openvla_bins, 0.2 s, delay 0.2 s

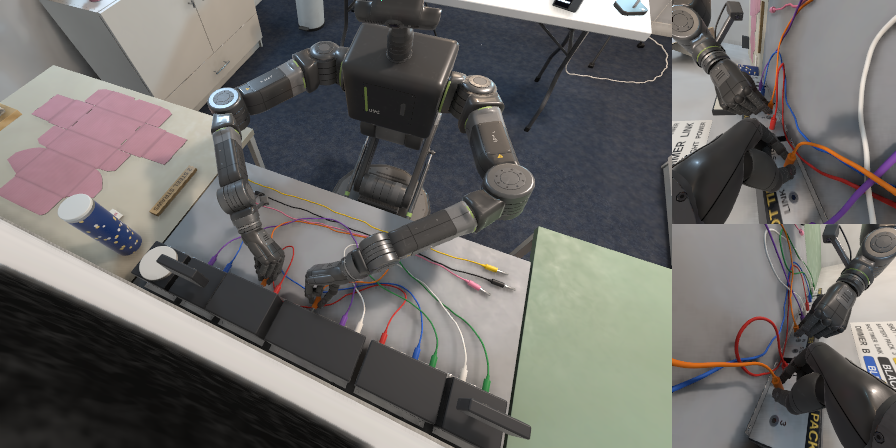R -184 141 786, -24 90 37, 91 34 -23, 1, tips 17 37 125, 16 59 126, 7 45 63, -10 43 56, -22 42 51. L -49 193 754, -26 89 37, 90 36 -23, 1, tips 16 -36 124, 16 -58 125, 7 -45 63, -10 -43 56, -22 -42 51. Base. Camera 789, -3 -49 -87

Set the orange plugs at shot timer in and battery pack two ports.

128 128 128 128 128 128 1 129 132 126 129 124 125 128 128 128 128 128 128 128 128 128 128 128 128 128 128 128 0 128 126 126 129 131 126 128 128 128 128 128 128 128 128 128 128 128 128
